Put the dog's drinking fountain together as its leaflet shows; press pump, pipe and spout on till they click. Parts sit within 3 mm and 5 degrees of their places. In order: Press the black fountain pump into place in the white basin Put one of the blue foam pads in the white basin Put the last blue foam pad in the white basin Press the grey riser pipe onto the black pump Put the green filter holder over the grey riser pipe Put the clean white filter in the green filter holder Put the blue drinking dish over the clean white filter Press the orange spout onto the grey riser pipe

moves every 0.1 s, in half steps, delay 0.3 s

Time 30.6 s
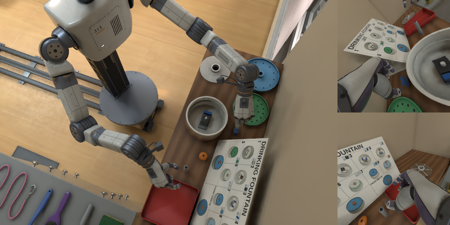C569 R504750278567574507510500401031t515515624i515579626m506544574r490540566l478539559e404758329 L572767339511598486513513598033t515486624i515420625m506456574r490460566l479461560e531739437

hold
L499500502498500499500
hold
hold
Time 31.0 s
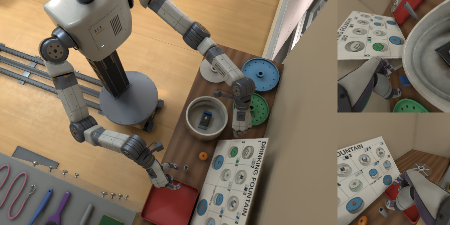C569 R504750278567574507511500401031t515515624i515579626m506544574r490540566l478539559e404758329 L574775333525597496519500598033t515486624i515420625m506456574r490460566l479461560e527734427

hold
hold
L500522500500498500500
L500542500500496500500
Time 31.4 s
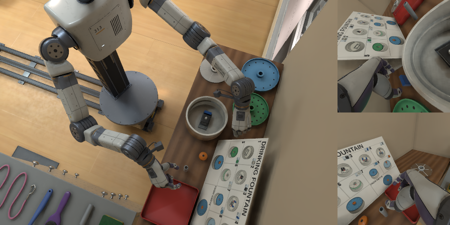C569 R504750278567574507511500401031t515515624i515579626m506544574r490540566l478539559e404758329 L574775333526597495519500598033t515486624i515420625m506456574r490460566l479461560e528735428

L500548500
L501534498
L500520500
hold
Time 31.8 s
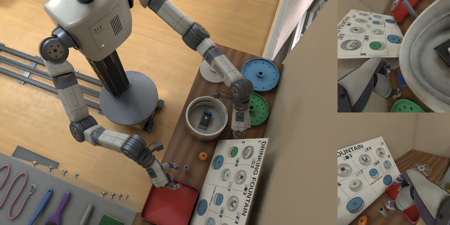C569 R504750278567574507511500401031t515515624i515579626m506544574r490540566l478539559e404758329 L574779333526597496517500598033t515486624i515420625m506456574r490460566l479461560e527736428

hold
hold
Lt500488500i500512500
hold
